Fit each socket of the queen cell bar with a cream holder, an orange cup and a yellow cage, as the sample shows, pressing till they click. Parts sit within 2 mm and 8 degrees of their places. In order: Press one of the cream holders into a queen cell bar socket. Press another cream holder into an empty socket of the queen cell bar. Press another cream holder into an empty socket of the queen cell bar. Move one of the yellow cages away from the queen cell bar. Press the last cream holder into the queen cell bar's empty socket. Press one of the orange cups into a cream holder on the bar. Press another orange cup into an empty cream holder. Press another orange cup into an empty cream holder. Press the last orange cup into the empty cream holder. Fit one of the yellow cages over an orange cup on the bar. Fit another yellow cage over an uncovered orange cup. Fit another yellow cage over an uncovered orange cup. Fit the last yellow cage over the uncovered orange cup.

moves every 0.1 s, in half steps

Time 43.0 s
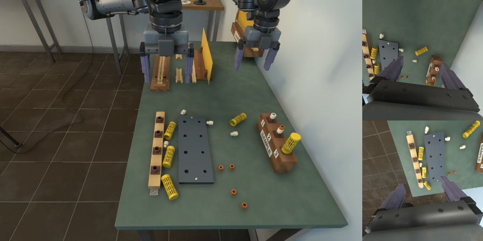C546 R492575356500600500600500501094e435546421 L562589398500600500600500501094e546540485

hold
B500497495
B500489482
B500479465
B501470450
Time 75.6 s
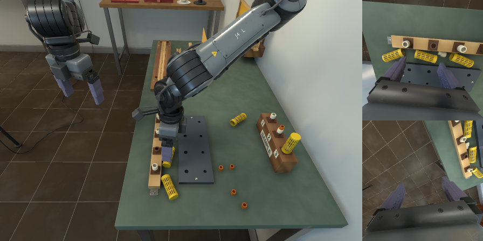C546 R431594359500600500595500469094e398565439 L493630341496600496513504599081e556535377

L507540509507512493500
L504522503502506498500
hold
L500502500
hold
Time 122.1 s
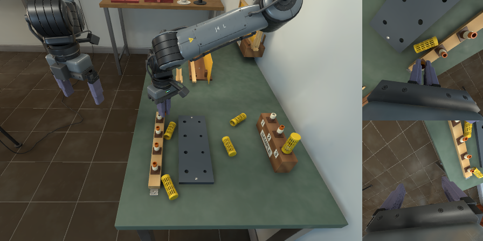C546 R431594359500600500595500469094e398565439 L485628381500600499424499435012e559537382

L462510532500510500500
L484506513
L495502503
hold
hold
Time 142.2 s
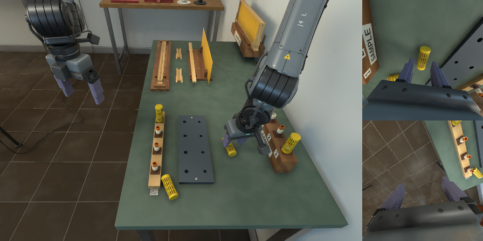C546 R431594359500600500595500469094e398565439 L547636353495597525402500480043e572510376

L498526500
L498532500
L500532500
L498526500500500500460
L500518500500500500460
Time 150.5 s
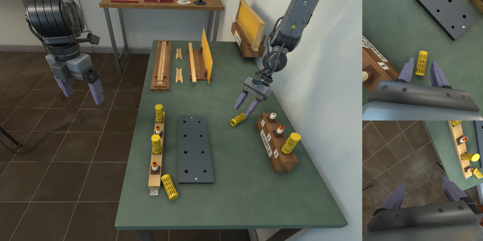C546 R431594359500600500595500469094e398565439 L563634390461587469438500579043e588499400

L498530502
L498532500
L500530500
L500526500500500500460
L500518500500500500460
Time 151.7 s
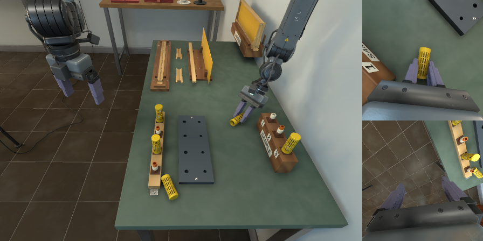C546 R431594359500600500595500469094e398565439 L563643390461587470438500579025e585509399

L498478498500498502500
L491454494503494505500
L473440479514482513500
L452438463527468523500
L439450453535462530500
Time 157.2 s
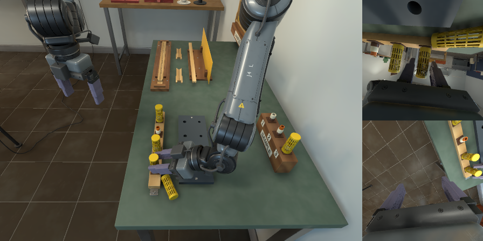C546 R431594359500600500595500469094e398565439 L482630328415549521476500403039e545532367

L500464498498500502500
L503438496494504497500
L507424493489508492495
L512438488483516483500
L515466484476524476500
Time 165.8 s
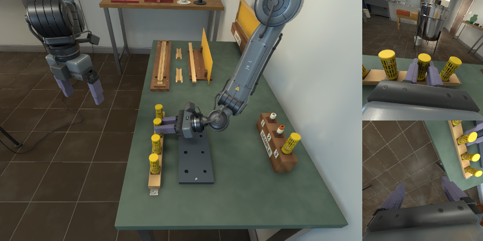C546 R431594359500600500595500469094e398566439 L480630365404526511511500599025e559534378

L500500500
hold
L500488500500500502500
L502476500497500504500
L504458499
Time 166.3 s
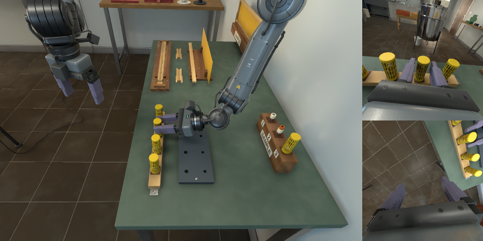C546 R431594359500600500595500469094e398565439 L481627365404526511511500599039e560531378

L506444499
L515438496
L525438498
L535444496
L539454495
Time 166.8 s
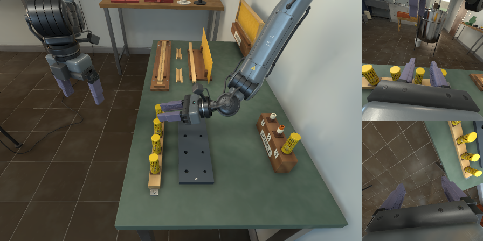C546 R431594359500600500595500469094e398565439 L486611365404527510511500599039e570516377

L533468498
L523482498
L510492500
hold
hold
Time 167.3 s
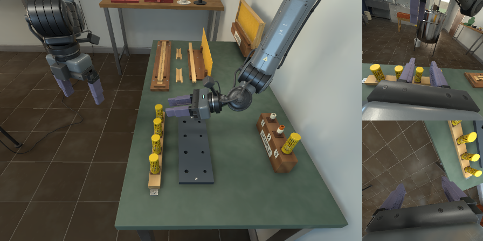C546 R431594359500600500595500469094e398565439 L491606364404526511511500599039e574511379

hold
hold
hold
hold
hold
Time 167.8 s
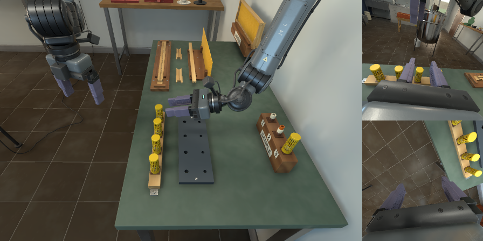C546 R431594359500600500595500469094e398565439 L491606364404526511511500599039e574511379

hold
hold
hold
hold
hold
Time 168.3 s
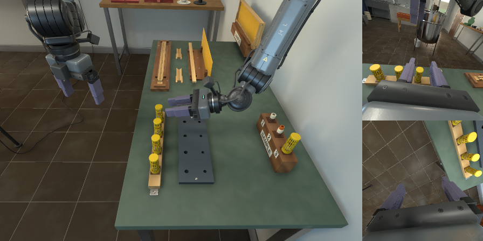C546 R431594359500600500595500469094e398565439 L491606364404526511511500599039e574511379

done
